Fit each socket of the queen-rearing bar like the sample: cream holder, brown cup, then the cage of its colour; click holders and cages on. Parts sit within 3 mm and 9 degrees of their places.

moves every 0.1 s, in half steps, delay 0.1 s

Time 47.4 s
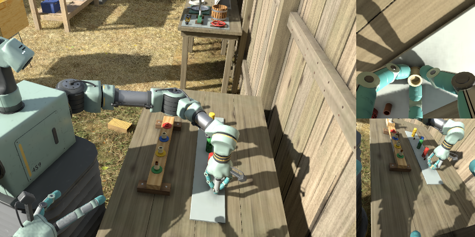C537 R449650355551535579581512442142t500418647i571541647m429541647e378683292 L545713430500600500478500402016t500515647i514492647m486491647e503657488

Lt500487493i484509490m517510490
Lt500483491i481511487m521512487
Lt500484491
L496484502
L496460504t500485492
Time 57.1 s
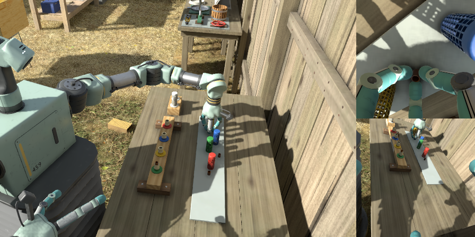C537 R449650355551535579581512442142t500418647i571541647m429541647e378683292 L548713516500600501478500402011t500513647i511493647m488493646e480653536

Lt500498499i497502498m502502499
Lt500495497i493504495m506504496
Lt500492495i489507492m511506493
Lt500491495
hold
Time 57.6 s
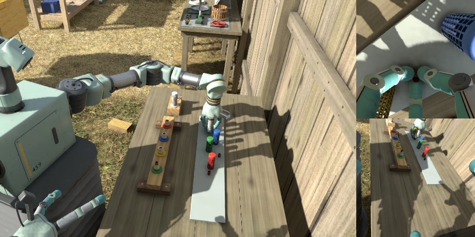C537 R449650355551535579581512442142t500418647i571541647m429541647e378683292 L548713516500600501478501402007t500512647i509495647m489494646e480653536

L496482498
L494456498
L482424499
L458400499
L426398497
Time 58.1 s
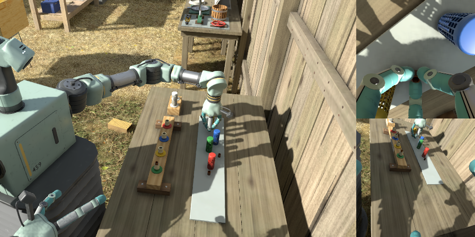C537 R449650355551535579581512442142t500418647i571541647m429541647e378683292 L547708515500600501478501402007t500511646i509495646m490494646e480651537

L397412495
L375436493
L361460494
L355478493
L353490493
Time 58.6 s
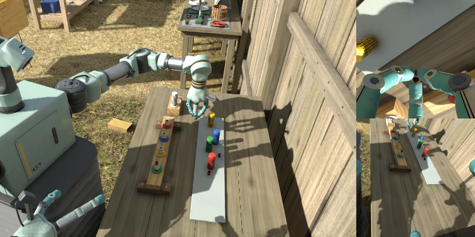C537 R449650355551535579581512442142t500418647i571541647m429541647e378683292 L528692515501600501478501402007t500511646i509495646m490494646e466645548

L363494492
L379496493
L411498494
L448500498
hold
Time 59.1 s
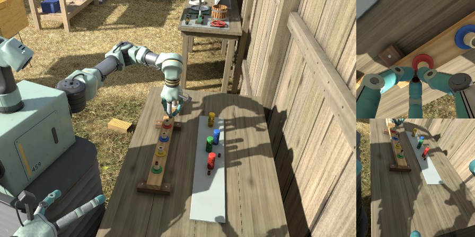C537 R449650355551535579581512442142t500418647i571541647m429541647e378683292 L501691513501600501478501402007t500511646i509495646m490494646e449642558

hold
hold
hold
L498504498
L498512496
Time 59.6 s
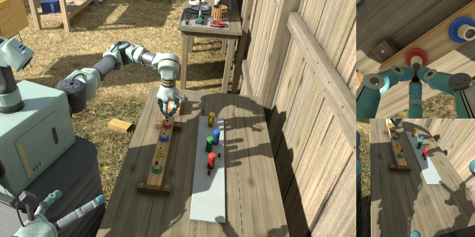C537 R449650355551535579581512442142t500418647i571541647m429541647e378683292 L499691513500600501478501402007t500511646i509495646m490494646e447642559

L498520496
L498520496
L498518498
L498512500i490505494m509507494
L498508500
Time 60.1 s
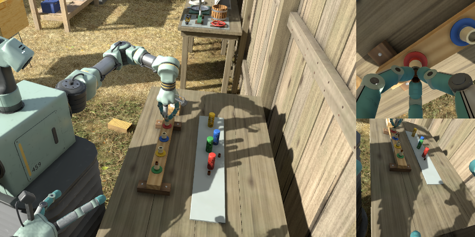C537 R449650355551535579581512442142t500418647i571541647m429541647e378683292 L499694512500600501478501402007t500511646i509495646m490494646e447642559

L498504500
L498502500
hold
Lt500493496i492505496m509504495
Lt500494497i494504497m507503497
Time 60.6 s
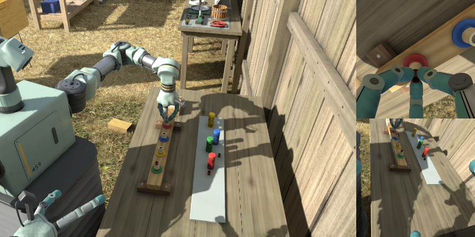C537 R449650355551535579581512442142t500418647i571541647m429541647e378683292 L499696512500600501478501402007t500511646i509494646m489495646e447642559

hold
Li494505496
Lt500497498i497503498m504502498
Lt500501500i499500500m500501500
L498496500t500501500i501499500m499500500
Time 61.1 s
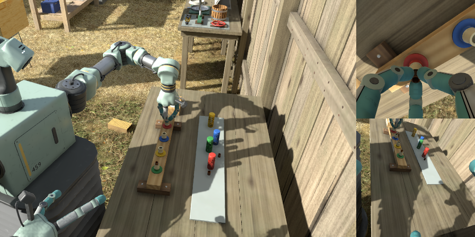C537 R449650355551535579581512442142t500418647i571541647m429541647e378683292 L499696513500600501478501402008t500511646i509494646m489494646e447642559

Lt500502500i502498500m498499500
Lt500503500i503498500m497498500
Lt500505500i505497500m496497500
Li504498500m498498500
Lm499499500
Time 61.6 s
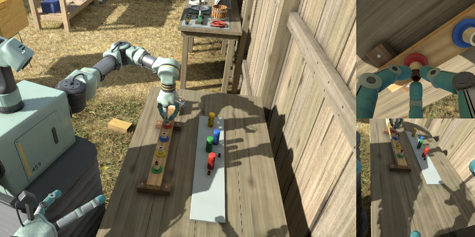C537 R449650355551535579581512442142t500418647i571541647m429541647e378683292 L499696513500600501478501402016t500516646i513492647m485492647e447642559

L498494498t500502500i502499500m499499500
L502476496500498500500t500501500
L513458489500494500500i501500500
L544458469500486500500
L576474446500476500500
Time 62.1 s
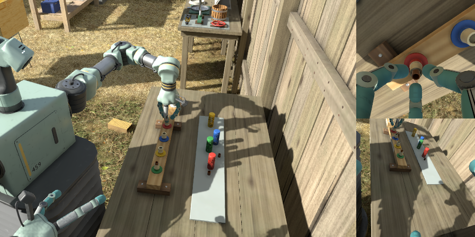C537 R449650355551535579581512442142t500418647i571541647m429541647e378683292 L500694512500600501479501402022t500519647i516490647m484491647e448642559

L601490426500470500500
L612496420500468500500
L614498417500466500500e618514415
L612496420500466498500
L610496420500466498500
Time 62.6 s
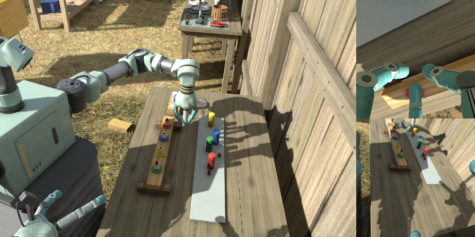C537 R449650355551535579581512442142t500418647i571541647m429541647e378683292 L519691499499600500498500400022t500519647i516491647m484490647e469646546

L610496420500466498500
L612498420500466498500
L611506422500466498500
L593536433500468498500
L572570449500466498500
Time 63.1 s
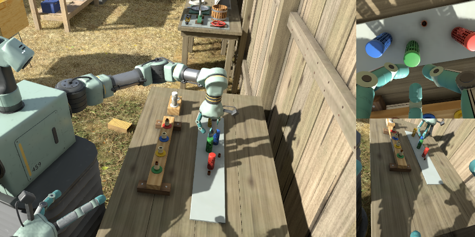C537 R449650355551535579581512442142t500418647i571541647m429541647e378683292 L541691484499600500521500402022t500519647i516491647m484490647e489646525

L544588469500466498500
L521586486500468498500
L506558498500478498500
hold
hold
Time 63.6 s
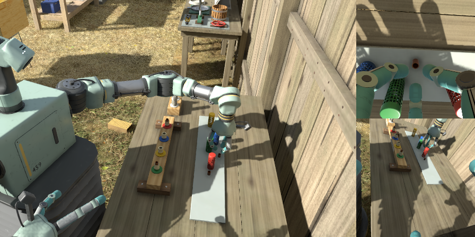C537 R449650355551535579581512442142t500418647i571541647m429541647e378683292 L553706476499600500544500410022t500519647i516491647m484490647e495655514

hold
hold
L498508500
L498518500
L498526500
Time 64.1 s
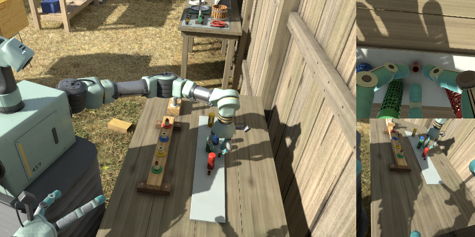C537 R449650355551535579581512442142t500418647i571541647m429541647e378683292 L554708476500600500546500411022t500519647i516491647m484490647e495655514

L498526500500500498500t500496500i496502500m503502500
L498522500t500495500i495503500m504503500
L498514500t500495500m504503500
L498506500t500495500i495503500m505503500
Lt500495500i495503500m505502500
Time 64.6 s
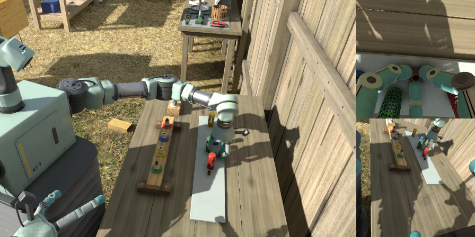C537 R449650355551535579581512442142t500418647i571541647m429541647e378683292 L554713476500600500546500411014t500514647i512493647m487493647e494658514

Lt500495500i495503500m505502500
Lt500498499i496502498m503502498
Lt500495497i492505495m507505495
Lt500492495i488507492m511507493
Lm511506493
